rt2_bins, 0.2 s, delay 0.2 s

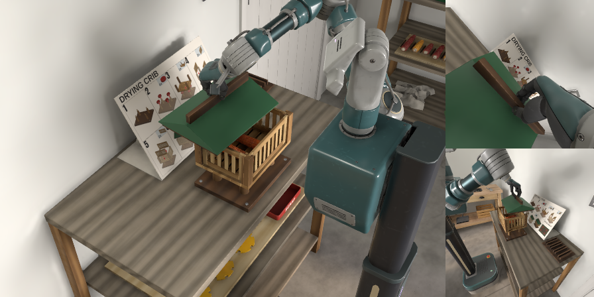R 490 -81 1131, 0 -31 -95, 100 1 0, 8, tips 16 35 124, 22 59 126, 6 57 125, -10 43 56, -21 39 54. Base. Camera -236 919 2063, 43 -60 -68, -82 -57 -2

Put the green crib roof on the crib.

0 108 119 127 129 128 135 255 128 128 128 128 128 128 128 128 128 128 128 128 128 128 128 128 128 128
